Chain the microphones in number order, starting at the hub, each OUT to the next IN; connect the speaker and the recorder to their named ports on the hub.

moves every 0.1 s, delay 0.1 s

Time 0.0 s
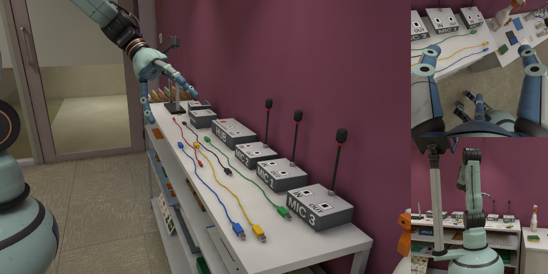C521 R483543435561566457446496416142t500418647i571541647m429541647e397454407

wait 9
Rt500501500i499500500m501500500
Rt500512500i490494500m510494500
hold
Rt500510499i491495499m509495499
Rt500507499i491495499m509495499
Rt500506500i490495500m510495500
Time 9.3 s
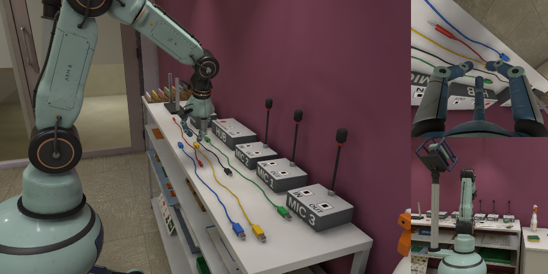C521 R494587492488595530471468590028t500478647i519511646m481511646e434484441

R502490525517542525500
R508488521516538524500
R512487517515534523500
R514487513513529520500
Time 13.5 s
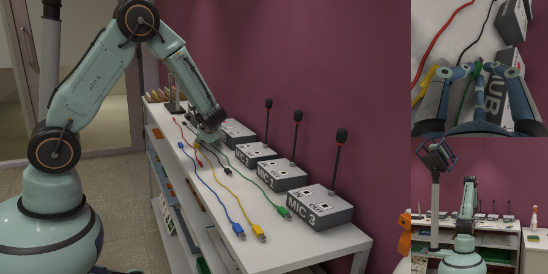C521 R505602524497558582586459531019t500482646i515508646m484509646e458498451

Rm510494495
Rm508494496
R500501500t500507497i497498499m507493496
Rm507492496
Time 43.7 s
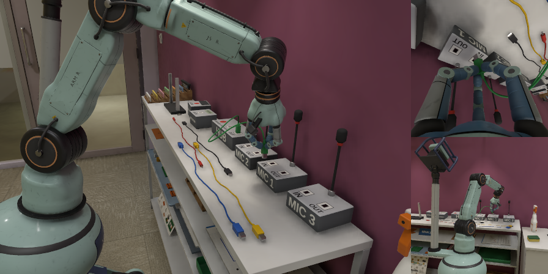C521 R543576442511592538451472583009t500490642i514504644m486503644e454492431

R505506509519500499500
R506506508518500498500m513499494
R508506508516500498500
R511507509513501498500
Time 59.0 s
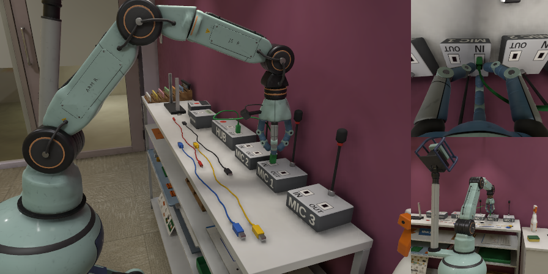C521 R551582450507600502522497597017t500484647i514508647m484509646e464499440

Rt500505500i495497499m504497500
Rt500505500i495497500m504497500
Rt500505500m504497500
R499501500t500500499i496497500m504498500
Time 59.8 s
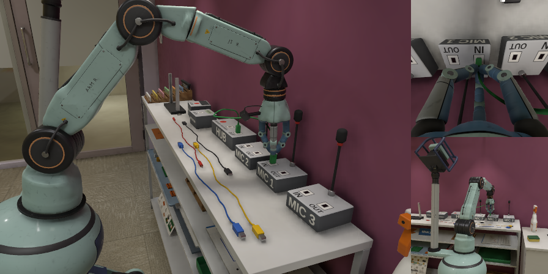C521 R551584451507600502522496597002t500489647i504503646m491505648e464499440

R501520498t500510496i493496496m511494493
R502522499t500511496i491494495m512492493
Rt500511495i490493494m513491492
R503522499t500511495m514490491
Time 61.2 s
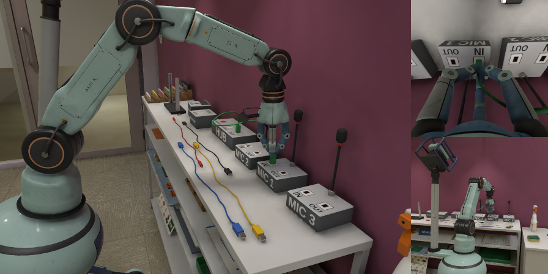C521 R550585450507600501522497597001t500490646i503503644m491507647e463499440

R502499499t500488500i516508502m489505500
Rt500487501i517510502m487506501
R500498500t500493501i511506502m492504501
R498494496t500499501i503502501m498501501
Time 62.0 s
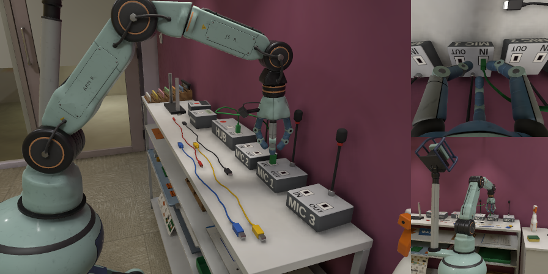C521 R549579446507600502522497597029t500478647i520512647m480511647e460497438

R486479476491494497500
R486487478487490495500
R485493477485490495500
R484497475485490496500
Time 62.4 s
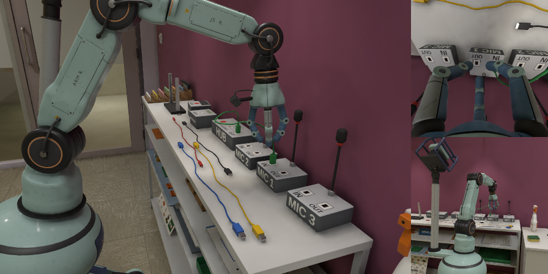C521 R543570435512599492514506599028t500478647i519511647m481511647e450490436

R484500475485490496500
R485501474485490497500
R486501474485490497500
R487503474484491498500
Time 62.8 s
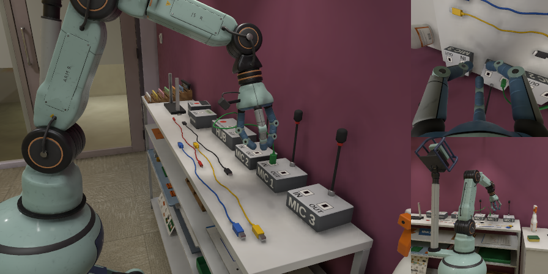C521 R536569423520594472500528596028t500478647i519511647m481511647e440485436

R487503473483491498500
R488503473483491498500
R488505473484492499500
R488508474484493500500
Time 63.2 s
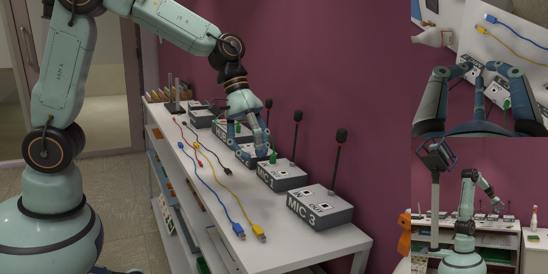C521 R530570411528584454488551585028t500478647i519511647m481511647e433483436

R488512476483493500500
R489518480482493500500
R491525488483493501500
R494530495484493501500
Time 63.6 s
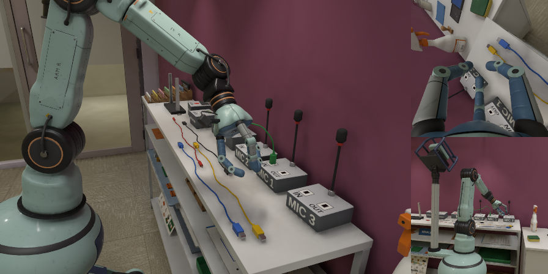C521 R525575400534570438480570568028t500478647i519511647m481511647e432482436

R496532501486495501500
R497529504490497501500
R498524504
R498516502
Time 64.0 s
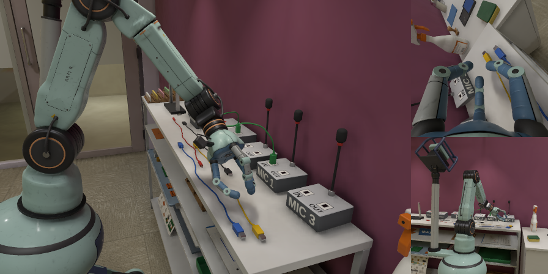C521 R523587399538558428474582551028t500478647i519511647m481511647e442486438

R499508501
R499504501
R500501500
hold
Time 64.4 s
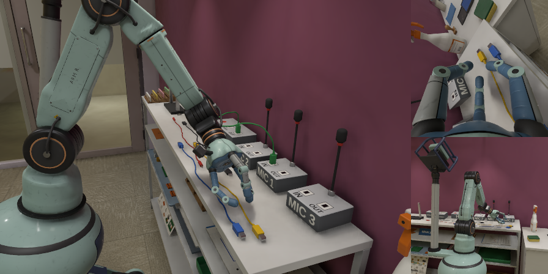C521 R523592400538557427473582550028t500478647i519511647m481511647e446488439

hold
hold
R505504491
R510508482500499500500
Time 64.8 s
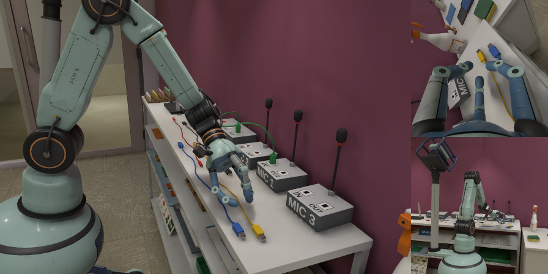C521 R523592399538557427473582551028t500478647i519511647m481511647e446488439

R513511478
R512511480500499500500
R508512485
R505512490
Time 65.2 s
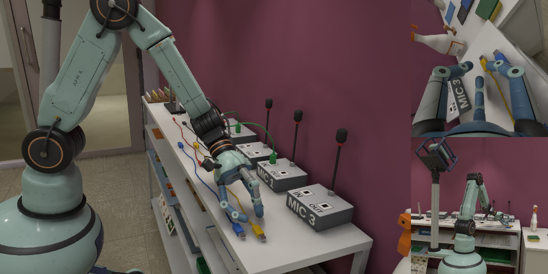C521 R528597390539557428473582550028t500478647i519511647m481511647e452491437

R504512494
R503511496
R502509497
Rt500511500i491503502m510494500
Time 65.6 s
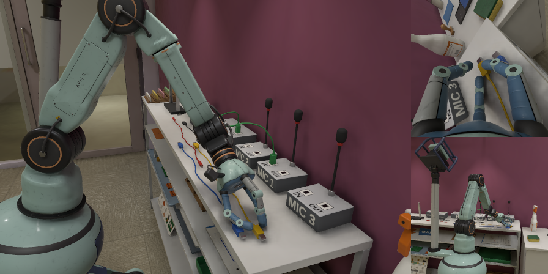C521 R530601388539557428472582550026t500478647i518501644m481511647e456493436

R501505498t500505498i496508501m505497498
Rt500508496i491505498m510494495
Rt500510495i489503496m513493493
R500503500t500509497i491503498m511494495
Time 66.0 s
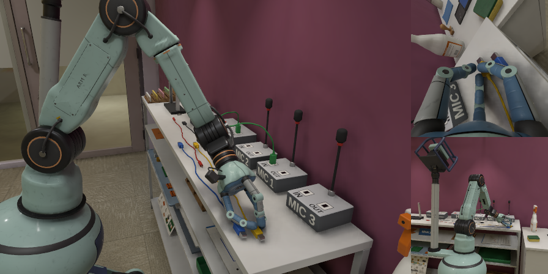C521 R530601387539557428472582550008t500486644i509498641m489506644e457494436

Ri495504500
Rt500499501i502507504m497502502
hold
Rm497502502
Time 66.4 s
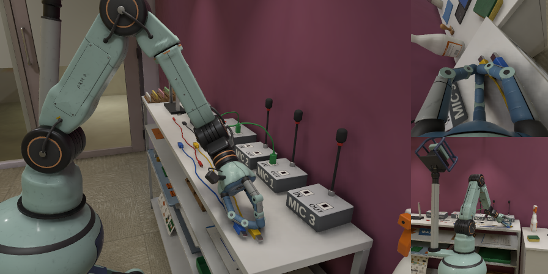C521 R530602387539557428472582550002t500488645i507498642m493504643e457494435

Rt500501500
hold
Rm501500500
Rt500502499i501507502
Rm501499500
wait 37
R499503500
hold
R500504500
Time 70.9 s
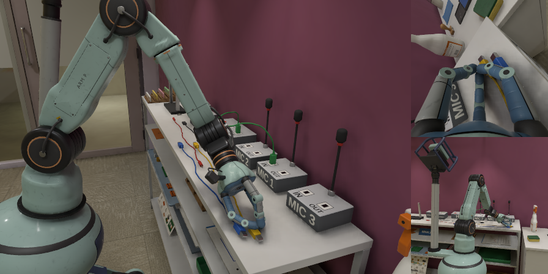C521 R530602387539557428472582550003t500488646i507498642m492504645e457494436

hold
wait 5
R499501500
R499497500
R500493500
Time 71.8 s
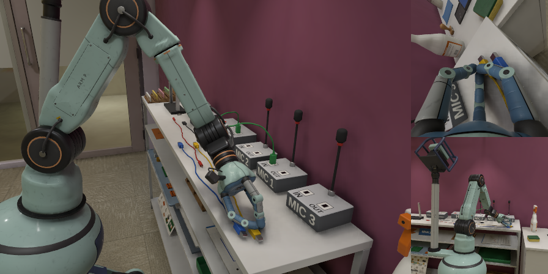C521 R530602388539557428472582550003t500488646i507498642m492504645e457494435

R500488501t500503499i499504501m502499499
R500486501t500505498i495498498m506497497
R500487500t500506498i493496497m507496496
R500490500t500498502i502502503m497502502
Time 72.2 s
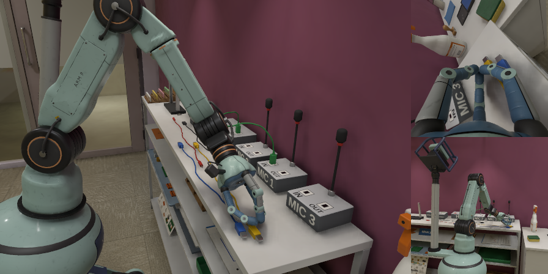C521 R530597388539557428473582550001t500491644i507504644m493504644e453492435

R500495500t500499501i501501501m500500501
Rt500497502i503502502m497502502
Rt500499501
hold
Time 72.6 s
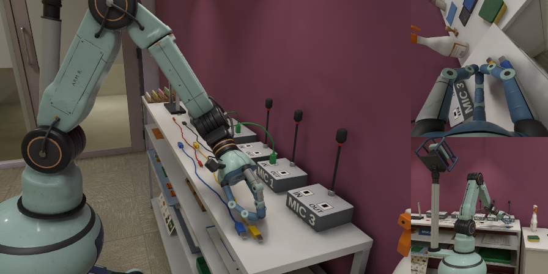C521 R530594388539557428473582550004t500489646i509505646m492505646e451491435

R499500497502498503500t500489500i510506501m490506501
R498500493504494508500
R497500489506491511500m492505500
R496500488507490512500
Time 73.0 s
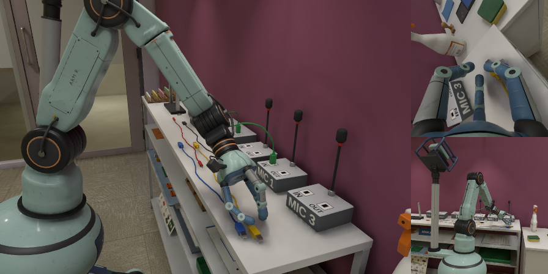C521 R529595386539563433463577551023t500480646i517510647m483509647e450490434

R496499487507489513500
R497499487507489513500
R498499488507490511500
R498500491505493509500
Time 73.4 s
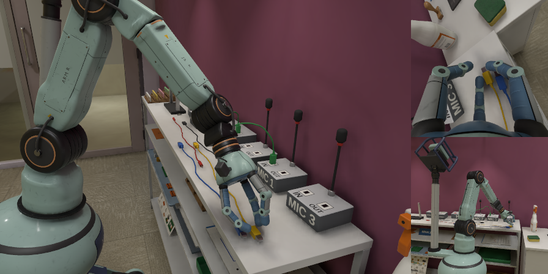C521 R527595380535577446442563552028t500478646i519511647m481511646e445487431

R498500493503494508500
R499500494503494507500
R499500493504494506500
R498500493504495506500
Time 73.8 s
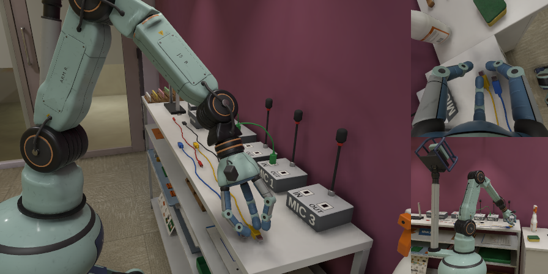C521 R527595378531583454431553549028t500478646i519511647m481511646e445487429

R498500493503495507500
R498500494503494507500
R499503494503494507500
R499507494503495506500
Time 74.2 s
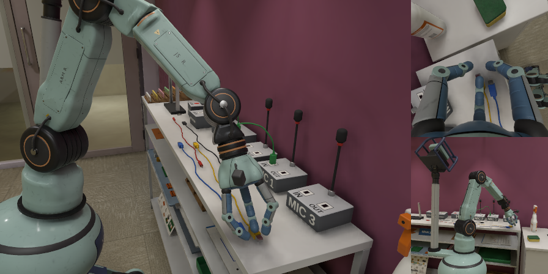C521 R526595375526588461422543546028t500478646i519511647m481511646e446488427

R499510496503497504500
R499512498
R501511502
R502506506
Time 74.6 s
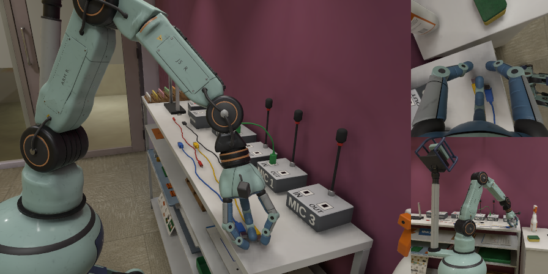C521 R525600374523591465419538544028t500478646i519511647m481511646e449489425

R503502508
R503500509
R503500510
R502500510
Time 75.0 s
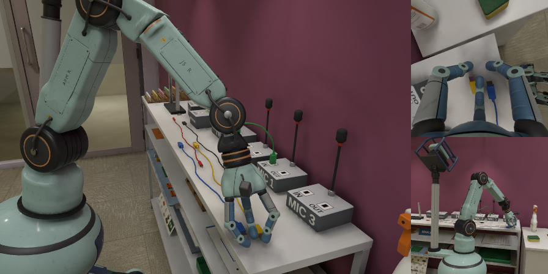C521 R527601377523591465419538544027t500478646i519511647m481511646e450490425

R502500510
R504500510
R505500510
R507500510
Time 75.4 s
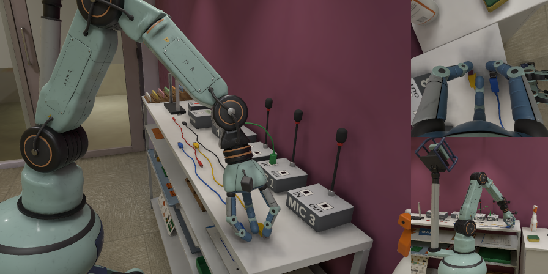C521 R528601382523591465419538544027t500478646i519511647m481511646e450490427

R509500509
R511500507
R510499505
R508495504500499500500
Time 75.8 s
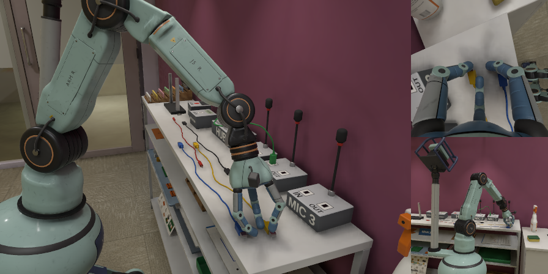C521 R532601385523591465419538544027t500478646i519511647m481511646e452491427

R503489505500500498500
R498483507499503494500
R494483511497505489500
R494487515496506486500
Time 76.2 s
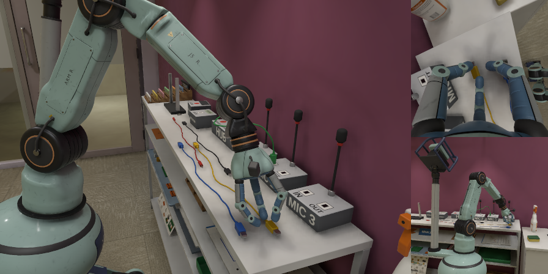C521 R533595388527589463422543546027t500478646i519511647m481511646e449489429

R496492516497506486500
R497495513498505489500
R497497510498504491500
R497497509498504491500
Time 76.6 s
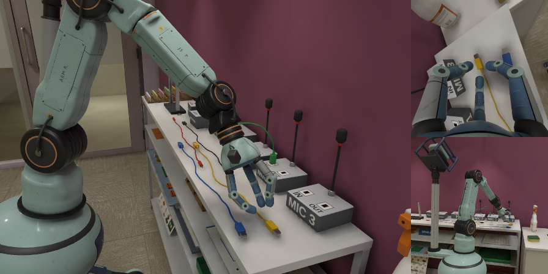C521 R531592393540580456435559549027t500478646i519511647m481511646e442486433

R498496509498504491500
R498496510498504491500
R498497509499503492500
R499498506499502495500
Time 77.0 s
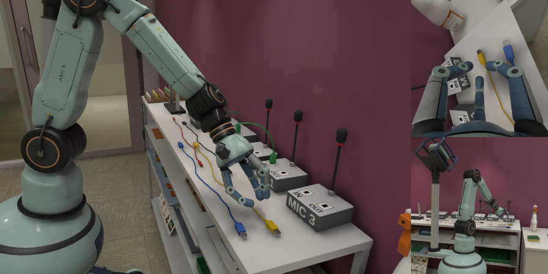C521 R531590398548573451447568550027t500478646i519511647m481511646e439485434

hold
R500500500500501499500
hold
hold
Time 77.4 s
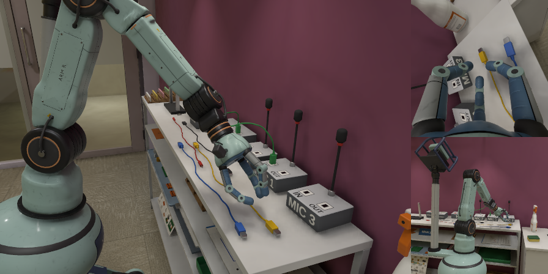C521 R531589399550571450450571550027t500478646i519511647m481511646e438484435

hold
R506506496498506499500
R512513491496512497500
R515517490496514497500
R513517490496513497500
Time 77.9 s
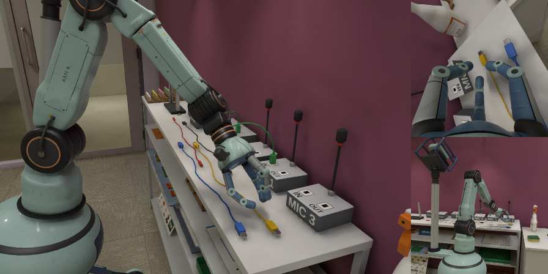C521 R533592396546568444456573553027t500478646i519511647m481511646e444487435

R509515491497509498500
R506515494
R504513495499501499500
R502512496
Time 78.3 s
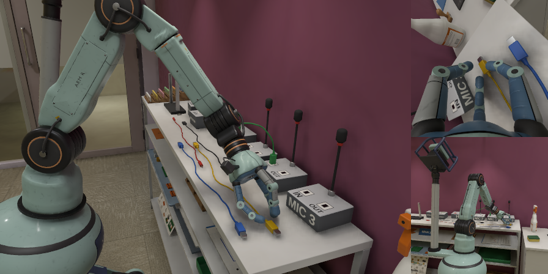C521 R537599392540565435465576555027t500478646i519511647m481511646e455493435

R501507498500500500500
R500503499
hold
Rt500506500i494497500m505497500
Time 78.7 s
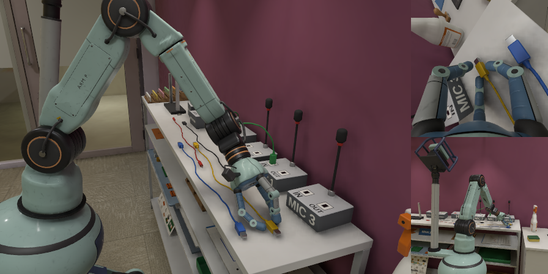C521 R538602391540564435466576555027t500478646i519510647m481511646e458495435

Rt500503500i498499499m501499500
R500501500t500504498i493496497m506497498
Rt500507497i489494495m510494495
Rt500508497i489494495m511494495
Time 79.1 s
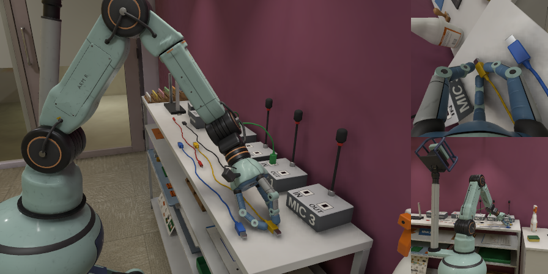C521 R538602391540564435466576555018t500483645i514508645m485509646e458495435

hold
hold
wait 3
R501501500
hold
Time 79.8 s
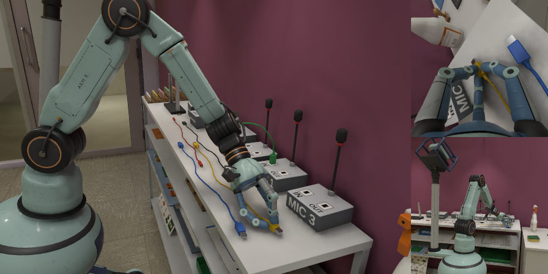C521 R538602391540564435466576555010t500490643i513504645m486505645e458495435

R500501500
hold
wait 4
R500499500
R500496500
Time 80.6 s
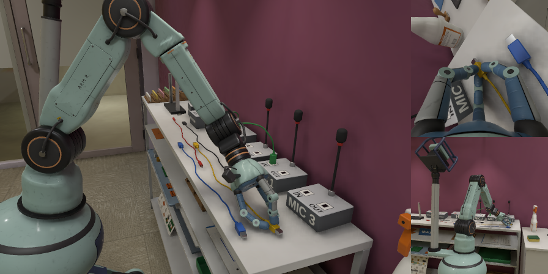C521 R538603391540564435466576555010t500490643i513504645m486505645e458495435

R500492500
R498488499
R496486498
R496486498
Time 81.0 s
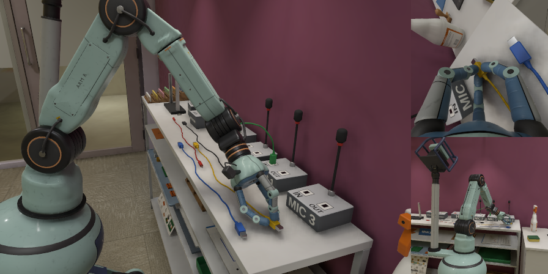C521 R538599391540564435466576555010t500490643i513504645m486505645e456493435

R496488499
hold
R499498500
hold
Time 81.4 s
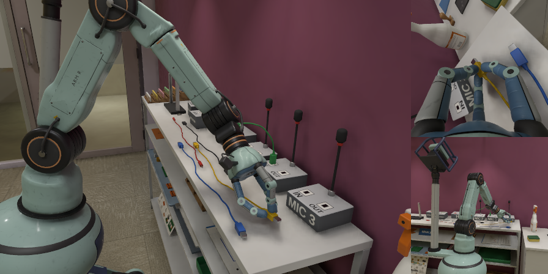C521 R536595391540564435466576555010t500490643i513504645m486505645e452491435

hold
R495496506507500501500t500502499i489497495m511497495
R490492513514500503500t500504498i486496493m514495493
R487489517517500504500
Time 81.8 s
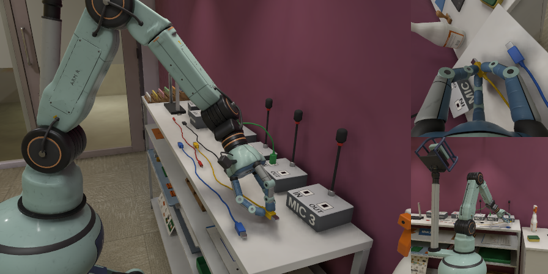C521 R535594393539569439465572560009t500490643i513503645m486505645e450490435

R487489518518500504500m514495493
R487489518518501504500i485496493
R487489518518501505500
R486489518519501506500
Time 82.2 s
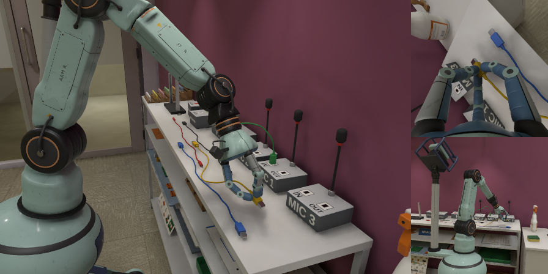C521 R529589401534585459462552577008t500491642i513503645m486504645e439485434

R487490518519501506500i486497493m515496493
R489490519518501506500
R492490520518501506500
R497490521519501507500
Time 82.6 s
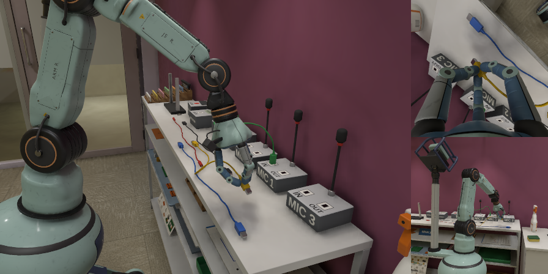C521 R523585410527595484460526588008t500491642i513503645m486504645e433483434

R502491522518501507500i485498493m515497493
R509492521518501507500
R514494518518501508500
R519496514518501508500i485498492
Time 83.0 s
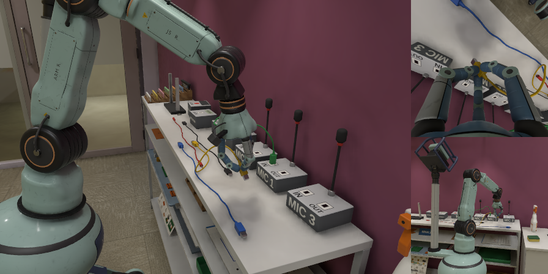C521 R525581420517598509460498592008t500491642i513503645m486504645e436484432

R522498511517501508500t500502499
R524499509517501508500
R525500509517502508500
R525500508517502508500
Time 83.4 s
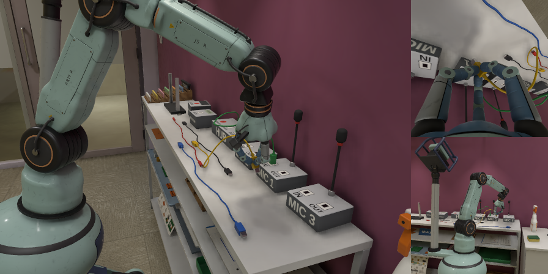C521 R534580425506594534464470588008t500491642i513503645m486504645e451490427

R525500507517501509500
R525501507517500509500
R525502508516501509500
R524502508513501507500i484498492
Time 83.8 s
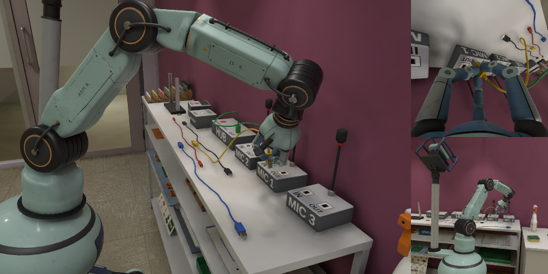C521 R545580429494583556470445578008t500491642i513503645m486504645e467502420

R523502508511501506500
R520503507
R516504505502500501500m515497492
R509503504
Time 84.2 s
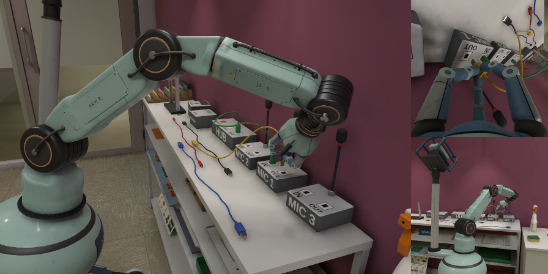C521 R554580433489575566475434571008t500491642i513503645m486504645e479516416

R504502502i484499492
hold
hold
hold
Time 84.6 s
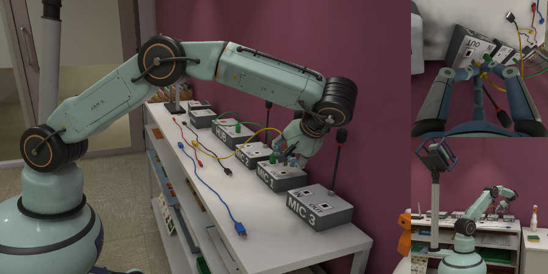C521 R556581433489574566475434571008t500491642i513503645m486504645e481519416

R501507500500501501500t500501499
R501513500499501502500
R500512500499501502500m516497492
R500508500
